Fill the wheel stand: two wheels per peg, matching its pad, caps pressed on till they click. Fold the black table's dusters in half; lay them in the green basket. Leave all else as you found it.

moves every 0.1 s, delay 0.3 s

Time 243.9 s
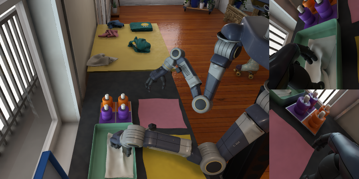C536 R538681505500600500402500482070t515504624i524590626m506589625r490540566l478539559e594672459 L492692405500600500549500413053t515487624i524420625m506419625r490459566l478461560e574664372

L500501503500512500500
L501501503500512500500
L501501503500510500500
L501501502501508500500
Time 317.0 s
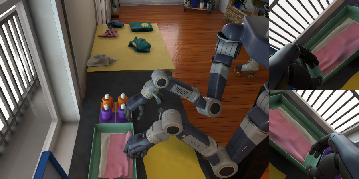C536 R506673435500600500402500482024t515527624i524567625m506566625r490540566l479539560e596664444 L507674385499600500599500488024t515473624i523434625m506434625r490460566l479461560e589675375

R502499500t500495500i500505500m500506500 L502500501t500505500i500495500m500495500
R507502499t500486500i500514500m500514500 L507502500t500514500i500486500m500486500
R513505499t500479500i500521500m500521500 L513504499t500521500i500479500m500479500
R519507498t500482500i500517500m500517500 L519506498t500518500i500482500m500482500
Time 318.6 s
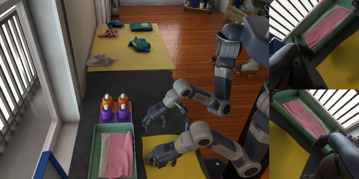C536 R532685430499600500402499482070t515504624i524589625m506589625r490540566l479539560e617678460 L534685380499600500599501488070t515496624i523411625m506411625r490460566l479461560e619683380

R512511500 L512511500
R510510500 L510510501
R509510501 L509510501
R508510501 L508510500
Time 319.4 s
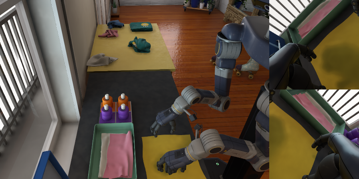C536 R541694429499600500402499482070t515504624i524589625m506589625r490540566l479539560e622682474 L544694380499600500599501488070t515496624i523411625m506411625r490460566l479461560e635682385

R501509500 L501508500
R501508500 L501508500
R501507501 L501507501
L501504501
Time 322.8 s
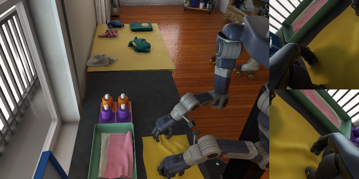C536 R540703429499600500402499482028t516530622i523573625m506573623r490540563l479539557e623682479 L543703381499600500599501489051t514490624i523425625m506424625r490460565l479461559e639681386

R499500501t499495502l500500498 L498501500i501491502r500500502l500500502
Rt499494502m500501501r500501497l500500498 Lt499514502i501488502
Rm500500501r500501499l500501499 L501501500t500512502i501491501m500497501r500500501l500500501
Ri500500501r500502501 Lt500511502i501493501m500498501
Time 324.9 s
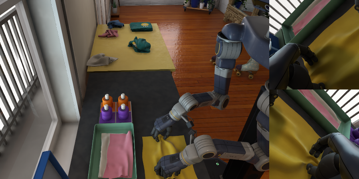C536 R539703429498600500402499482022t516530623i523567625m506568625r490541564l478540558e623682478 L539703382499600500599501488050t515489624i524424625m506424625r490460566l479461559e636682385

Lt501490500
Lt501489500
L499502500m500498501
L499502500500500503500t502488499
L498502500501500504500
Lt502488499
L497503500t502488499m500501500
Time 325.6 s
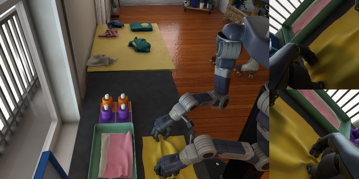C536 R539703429498600500402499482022t515530623i523568625m506568625r490540565l478540558e623682478 L539703382498600500599502488049t515486625i524423625m506423626r490460566l479461559e636682385

L497503501
L497503501
L497503501m500500499
Lt501488498
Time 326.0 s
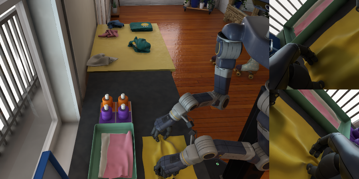C536 R539703429498600500402499482022t515530623i523568625m506568625r490540565l478540558e623682478 L539703382497600501599503489046t515484625i524423625m506423626r490460566l479461559e636682385

L497503501
hold
hold
hold
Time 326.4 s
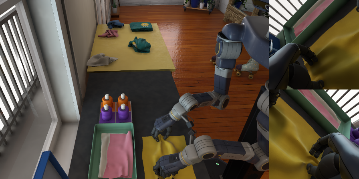C536 R539703429498600500402499482022t515530623i523568625m506568625r490540565l478540558e623682478 L538703382497600501599503488044t515482624i524423625m506424625r490460566l479461559e636682385

Lt501493500m500499501
L499502500500500501500
Lt501494500
L500501500500500500500t501495500
L502500500500500499500t501496500m500499500
L502500500
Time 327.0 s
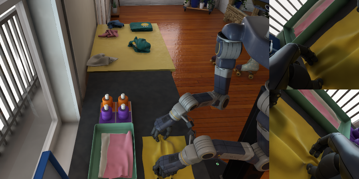C536 R539703429499600500402499482022t515530623i523568625m506568625r490540565l478540558e623682478 L538703382496600501599504488042t515480624i524423625m506424625r490460566l479461559e636682385

Rt500497501 L503500500t501499500
L504500500t501501500
L504500500t501503500
L504500500t500504500
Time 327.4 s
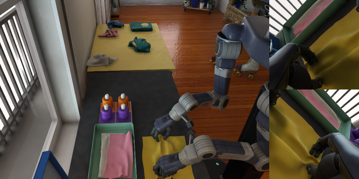C536 R539703429499600500402499482022t515530624i523567625m506568625r490540565l478540558e623682478 L538703382497600500599503488040t515477624i524423625m506423625r490460566l479461559e636682385

L504500500t500505500
L504499500t500506500
L504499500t500507501
L503500500
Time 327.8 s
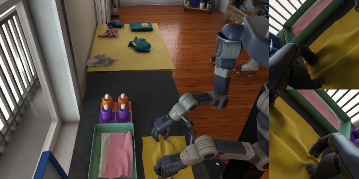C536 R539703429499600500402499482022t515530624i523567625m506568625r490540565l478540558e623682478 L540703382497600501599503488040t516478624i524423625m506423625r490460566l479461559e637681386

L503500500t499502500
L504500500
L504500500
hold
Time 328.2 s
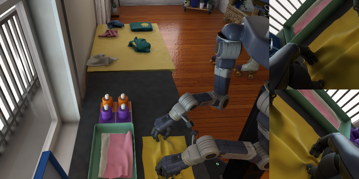C536 R539703429499600500402499482022t515530624i523567625m506568625r490540565l478540558e623682478 L541703382497600501599503488045t516483625i524423625m506423625r490460566l479461559e639681386

hold
hold
hold
hold
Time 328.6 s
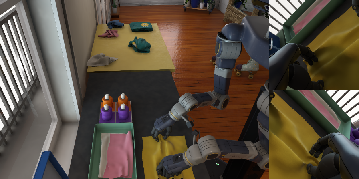C536 R539703429499600500402499482022t515530624i523567625m506568625r490540565l478540558e623682478 L542702382497600501599503488045t515483625i524423625m506423625r490460566l479461559e639681386

Lt499502501
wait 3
L501501500
hold
Lt499502499
hold
hold
R501497501l501500501 L501497500t499504500i500499500m500499500
R501494501t500495500i500502500m500502500r500500501 L501494500
R501492500t500493500i500504500m500504500 L500491501500500500500t500502500
R501491500t500494500i500505500m500504500l500499501 L500491501500500499500t501499500
R501491500 L501492501
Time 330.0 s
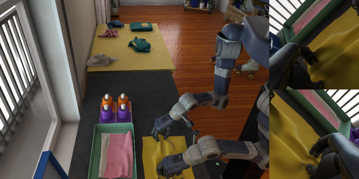C536 R539702429499600500402499482025t515527624i523568625m506568625r490540565l479540559e622682478 L542702381497600500599503488049t514486624i524422625m506422625r490460566l479461559e639681386

R501492500499500500500 L501493501
hold
L501498500
hold
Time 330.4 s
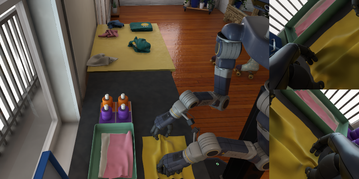C536 R539698429499600500402499482035t515522624i523572625m506572625r490540566l479539560e622682476 L542698382498600500599502488049t515486624i524422625m506422625r490460566l479461559e637682385

hold
L499502501t500504500i500495500m500496500
L498505501m500495500
L498506501
L498506501i500498500
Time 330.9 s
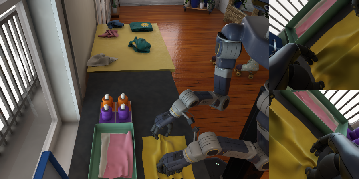C536 R539698429499600499402499482035t515522624i523573625m506572625r490540566l479539560e622682476 L542698381498600501599502488049t515485624i524422625m506422625r490460566l479461559e636682385

L499505501499500500500
R501499501 L500504500
L500504500
L500503500
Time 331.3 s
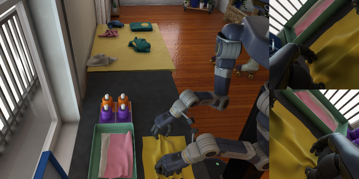C536 R539698429499600499402499482035t515522624i523573625m506572625r490540566l479539560e622682476 L540701382498600500599502488057t515489624i524417625m506417625r490460566l479461559e636682385

L501503500
L501502500
L501501500
R501500500
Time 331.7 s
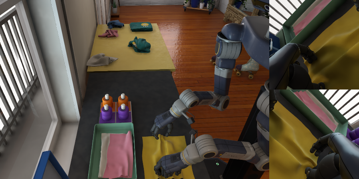C536 R539698429499600499402499482035t515522624i523573625m506572625r490540566l479539560e622682476 L540702382499600500599501488057t515489624i524417625m506417625r490460566l479461559e637681385

hold
Lt500501500
Lt500495500i500505500m500504500
L500501501t500488500i500512500m500512500
L498501501t500495500i499502500m500502500
Lt501483498i499506499m500507498r500500498l500499498
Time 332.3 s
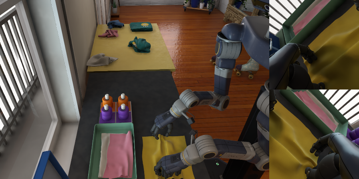C536 R539698429499600499402499482035t515522624i523573625m506572625r490540566l479539560e622682476 L540703382499600500599501488057t515489624i524418625m506417625r490460566l479461559e637681385

L498501500t502472494i499510498m500511496r500500497l501500497
L497501501t503469492i499514497m499513496l501500497
L497500501t502477494i499512498m499511498r500500497l501499498
L498499501t501490498i499508499m500507500r500500497l500500498
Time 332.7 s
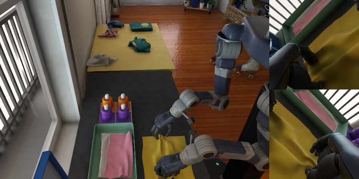C536 R539698429499600499402499482035t515522624i523573625m506572625r490540566l479539560e622682476 L539703382499600500599501488032t515475623i523428624m506427624r490460564l479461558e636682385

L499499500t499501502i500503500m500503501l500500498
L498499500t499507503i501500501m500501501r500500497l500500498
L498499500t499508504m500500502l500499498
Lt498521505i501489503m501490503r500500505l500501504
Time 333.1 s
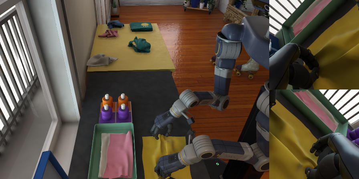C536 R539698429499600499402499482035t515522624i523573625m506572625r490540566l479539560e622682476 L538703382499600500599501488000t517454618i522440623m506439622r491460561l479461555e635682385

Lt499518504l500501505
L501500501t499516502
Lt499513502
L501499500t499512502i500499500r499500501l500500501
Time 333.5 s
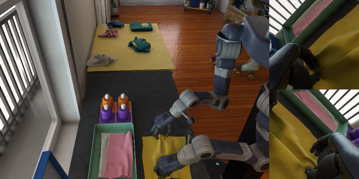C536 R539698429499600499402499482035t515522624i523573625m506572625r490540566l479539560e622682476 L537703382498600500599502488022t515468623i523432625m506432625r491460563l479461557e634682384

Lt500511502l500500501
Lr500500501
hold
Lt500501500
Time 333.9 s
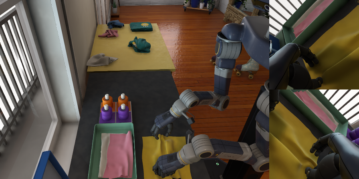C536 R539698429499600499402499482035t515522624i523573625m506572625r490540566l479539560e622682476 L537703382499600500599501488037t515481625i524429626m507429625r490460565l478461559e634682384

Rt500502500i500499500m500499500 Lt500498500i500502500m500502500
R501498500499500500500t500503500m500500501 L501497501501500500500t500492498i500503499m500503499
R501497500498500499500t500509499i500496500m500497500r500500499l500501499 L501493501502500500500t501484497i500506498m499506498r500500498l501499498
R502497500497500498500t500502500m500497500r500500501l500501500 L501490500502500500500t502479495i499509498m499508497r500500497
R503497499497500498500t500506499i500496500m500496499r500500499l500500499 L501490500503500499500t501486497i499506499m500506499l501500497
R504497497497500499500t500498500i500499500m500499500r500501500l501500500 L502491502503500499500t499508502i500495502m500496502r500500502l500500502
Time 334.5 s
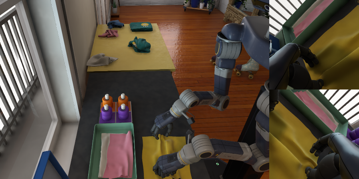C536 R539698429499600498402499482033t515524624i523572625m506572625r490540566l479539560e622682476 L537702382499600501599501488031t515478624i523432625m507431625r490460566l478461559e633682384

R504498496497500499500 L503492503503500499500i501493502r500500502l500500502
R505499495496500498500t500497501r500500501l500500501 L505495505504501499500i501494501l500500502
R504499497 L504498504r500500501
L502499502501500499500
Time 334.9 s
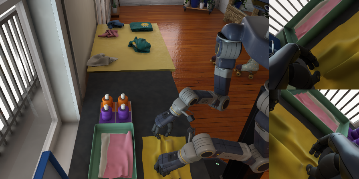C536 R540696428501600494402500482025t515528624i523568625m506568625r490540565l479539559e622682476 L538698383500600505599500489018t515468623i523434625m506434625r490460565l479461558e631682384

hold
R501500500
hold
L502499501
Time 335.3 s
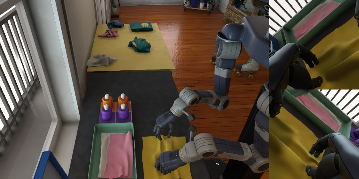C536 R541696427503600491402501482028t515526625i523568625m506568625r490540566l478539560e622682476 L539697384502600508599499488030t515475624i524431625m506431625r490460566l479461559e630682384

R503499498499500499500 L504499503501500500500
R505499496497500499500 L505499506503500499500
R506500495497500499500 L506499507504500498500
R505501495497500499500 L507500507503500498500
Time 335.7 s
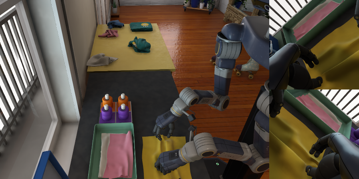C536 R542696426504599490402502482028t515526625i523568625m506568625r490540566l478539560e622682475 L539697384502600509599499488030t515476624i524431625m506431625r490460566l479461559e631682384

R505503496497500499500 L506501507503500499500
R504505497498500499500 L505502506503500499500
R502505498 L504504503
R501505500 L502506501
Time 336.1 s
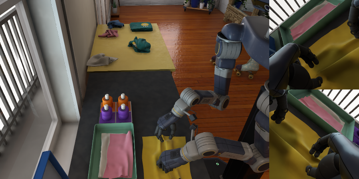C536 R544697424505599486402502482028t515526625i523568625m506568625r490540566l478539560e622682477 L542697387504599514599497488030t515476624i524431625m506431625r490460566l479461559e632682384

R501505501 L501506501
R501505501 L501505501
R501505500 L501505501
R501505500 L501505500
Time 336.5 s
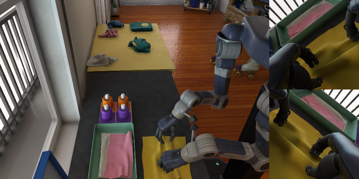C536 R544700423506599485402503482028t515526625i523568625m506568625r490540566l478539560e623682479 L543699388505599515599497488030t515476624i524431625m506431625r490460566l479461559e634682385

L501503500
hold
hold
Rt500506500i500495500m500495500 Lt500494500i500505500m500505500
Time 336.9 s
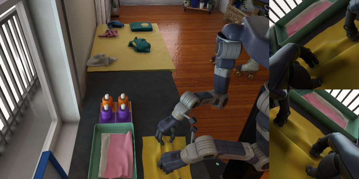C536 R544702423506599485402503482028t515526625i523568625m506568625r490540566l478539560e623683481 L543702388505599515599497488030t515476624i524431625m506431625r490460566l479461559e635682385

hold
R500500500i500495500 L500499501i500505500m500505500
Rt500505500i500495500m500495500 Lt500496500i500505500m500505500
Rt500504500i500495500 Lt500496500i500505500m500505500
Rt500505500i500495500m500495500 Lt500496500i500505500m500505500
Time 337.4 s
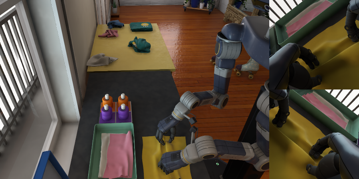C536 R544702423506599485402503482018t515531625i523564625m506564625r490540566l478539560e623683480 L543702388505599515599497488019t515470624i524436625m506436625r490460566l479461559e635682385

Rt500505500i500495500m500495500 Lt500496500i500505500m500505500
Rt500505500i500495500m500495500 Lt500496500i500505500m500505500
Rt500505500i500494500m500495500 Lt500496500i500505500m500505500
Rt500505500i500494500m500495500 Lt500495500i500506500m500506500
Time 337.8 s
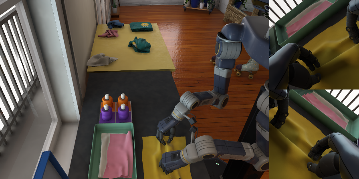C536 R544702423506599485402503482007t515536625i523558626m506558625r490540566l478539560e623683480 L542702388505599515599497488009t515466624i524442625m506442626r490460566l479461559e635682385

Rt500506500i500494499m500495500 Lt500495500i500506500m500506500
Rt500507499i500493498m500494499 Lt500495500i500506499m500506500
Rt499503499m500493499 Lt500493499i499507498m500505499
Rt500508497i498496499m499495498 Lt500494499i499504499m500503499
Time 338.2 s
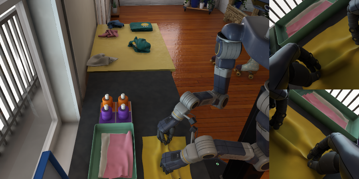C536 R544702423505599485402503482000t516539626i524553626m507554626r490540566l478539560e623683480 L542701388505599515599497488000t515462625i524447626m506448626r490460566l479461559e635682385

Rt500516495i497493498m499493496r500500498l501500498 Lt500488496i498507498m500506496r500500499l500500499
Rt501523492i496491496m498491494r500500497 Lt501481493i496510496m499509494r500500497l500500497
Rt502524491i497490496m499490494l501500497 Lt501477492i496512496m499511494
Rr500500497 L500500500t501478492r500500497
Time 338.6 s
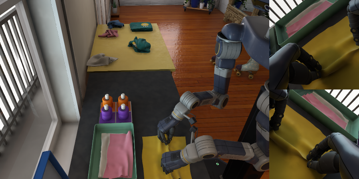C536 R544701423505599485402503482000t515538626i524551626m507552627r490540566l479539559e623683480 L542701388505599515599497488000t516462626i525449626m506449627r490460566l479461559e635682385

Rr500500497l501500497 Lr500500497l501499498
R500500501r500500497 Lt501477491l501499498
Rr500500497l500500498 L500501500r500500497l501499498
R500501500r500500497l500500498 Lr500500497l500500498
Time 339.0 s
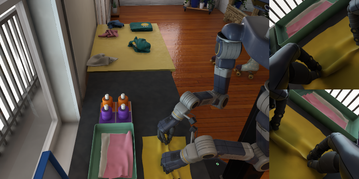C536 R544701423505599485402503482000t516539626i524551626m507553626r490540562l479539556e623683480 L542701388505599515599497488000t516462626i525450626m508450626r491460562l479460556e635682385

Rl500500498 L500500500l500500498
R499500500r499501498l500501498 Lr499499498l500500498
Lr499499498
Rl500501499 L500500500l500499499
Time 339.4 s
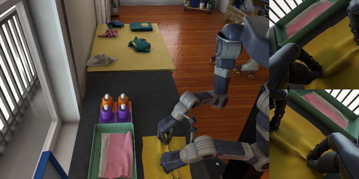C536 R544701423506599485402503482000t516539626i524551626m507553626r491540559l479539553e623683480 L542701388505599515599497488000t516462626i525450626m508450626r491460559l479460553e634682385

Rr500501499l500501499 Lr500499499l500499499
hold
Rr500501499l500501499 Lr500498499
Rr500501499
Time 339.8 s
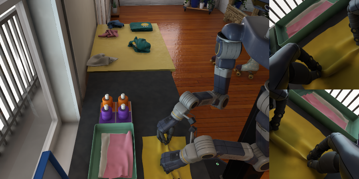C536 R543701423506599485402503482000t516539626i524551626m507553626r490541557l478541552e623682479 L542701388505599515599497488000t516462626i525450626m508450626r490459557l478459551e634682385

Rr500502499
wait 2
R500497501 L500497500
R500494501 L501494500
R500492500 L501491500
R501491501 L501490500
R501491501 L501491500
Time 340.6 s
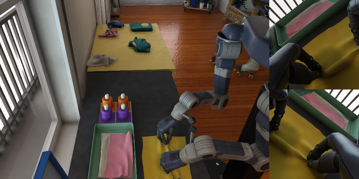C536 R543701423506599485402503482000t516539626i524551626m507553626r490543556l478542551e623682478 L542701388505599515599497488000t516462626i525451625m508450626r490457556l478459551e634682384

R501491501 L501492501
R500491500t501521492 L500491501
R500491500 L500491500
R501491500 L501491500
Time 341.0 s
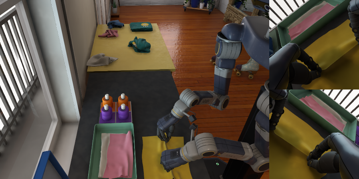C536 R543697423506599485402503482000t516541625i523548625m507553626r490543556l478542551e622682476 L542697388505599515599497488000t515460625i523455624m508451626r490457556l478459551e632682384

R501491500 L501491500
R501492501 L501492500
R501493501 L501492500
R501495500
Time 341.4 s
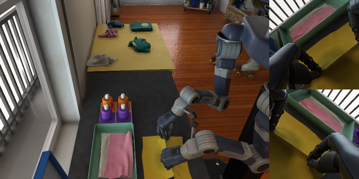C536 R543693423505599485402503482000t516541625i523548625m507553626r490543556l478542551e621682473 L542693388505599515599497488000t515460625i523455624m508451626r490457556l478459551e629683383

hold
hold
hold
hold
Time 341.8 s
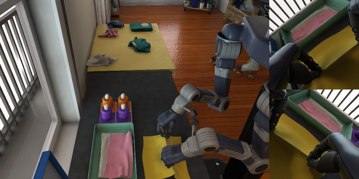C536 R543691423506599485402503482000t516541625i523548625m507553626r490543556l478542551e621681472 L542691388505599515599497488000t515460625i523455624m508451626r490457556l478459551e628683383

hold
R500494501 L501494501
R500489501 L501489501
R500486501 L500486501
R500485501 L500485501
R499485501 L500485501
